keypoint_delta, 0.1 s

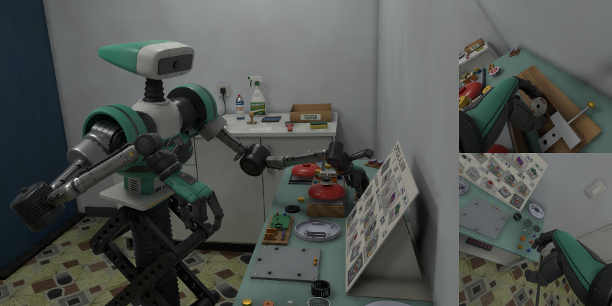R -98 455 999, 0 100 0, 92 0 -40, 49, tips 15 14 124, 24 79 125, 6 79 125, -10 40 66, -21 39 60. L 426 623 1541, 26 96 -7, -46 7 -88, 49, tips 15 -15 124, 24 -79 126, 6 -79 125, -10 -41 66, -21 -39 59. Base. Camera 648, -2 28 96, 100 7 0

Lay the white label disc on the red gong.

R500500500497500502505500498t500500500i500500500m500500500l499500499 L500500499507500515494502489t500494500i500507499m500506500r500500500l500500499 B500500500
